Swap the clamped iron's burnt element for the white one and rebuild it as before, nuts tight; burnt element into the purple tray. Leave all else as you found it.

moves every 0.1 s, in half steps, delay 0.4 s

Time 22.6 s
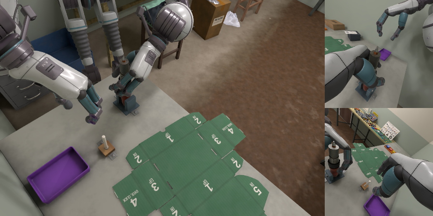C556 R460615324505600498593494464050t521523653i530593655m506593654e378639392 L477637369429570494493501600039t522471653i530412655m506411654e538650499

L516498469m500501500
L470500468500500500500i500501500m500499500
L433500474i500499500
L413500489i500499500
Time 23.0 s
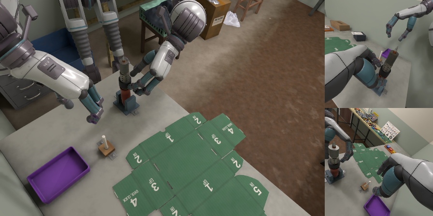C556 R461615324505600498593494464050t521523653i530593655m506593654e378639392 L492637370429570494493502600041t521473653i530410655m506411654e546646504

L412504508t505495500
L429504517t506487500
L481500527e487510527
L528498532t500498500
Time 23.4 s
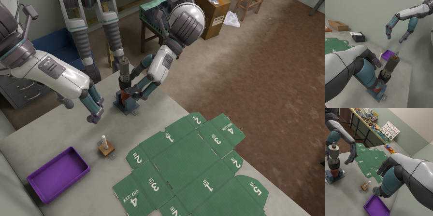C556 R461615324505600498593494464050t521523653i530593655m506593654e378639392 L487636365429570494494501600050t516482653i530412655m506411654e544646499

L569500526
L591500512t499502500
L586502494m500508499
L563500480i499507499m500505499
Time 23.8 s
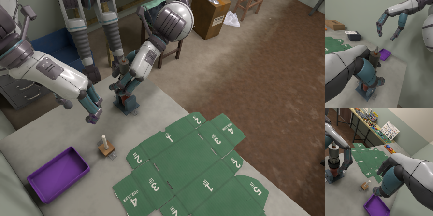C556 R460615324505600498593494464050t521523653i530593655m506593654e378639392 L478637370429570494493502600040t522471653i530411655m506411654e539649501

L516498469m500501500
L472500468i500501500
L430502476
L411500489
